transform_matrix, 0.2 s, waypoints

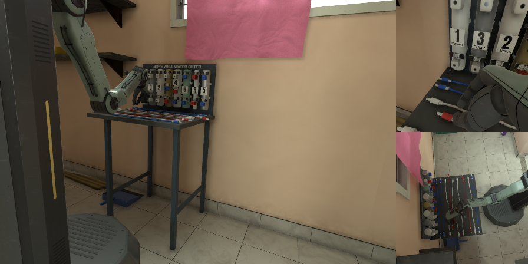R 725 103 776, 10 50 -86, 98 -19 0, 2, tips 19 41 149, 21 71 150, 8 52 90, -13 48 80. Base. Camera -565 -648 887, 95 23 -20, 24 -97 5
matrix: 0.165 0.981 0.100 0.725 0.842 -0.193 0.504 0.103 0.514 0.001 -0.858 0.776; gripper: 0.002; thumb: 0.019 0.041 0.149; index: 0.021 0.071 0.150; middle: 0.008 0.052 0.090; ring: -0.013 0.048 0.080
base: 0.000 0.000 0.000

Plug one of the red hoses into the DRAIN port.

matrix: 0.173 0.979 0.105 0.725 0.840 -0.202 0.503 0.105 0.514 0.001 -0.858 0.769; gripper: 0.000; thumb: 0.019 0.045 0.148; index: 0.021 0.068 0.149
base: 0.000 0.000 -0.001
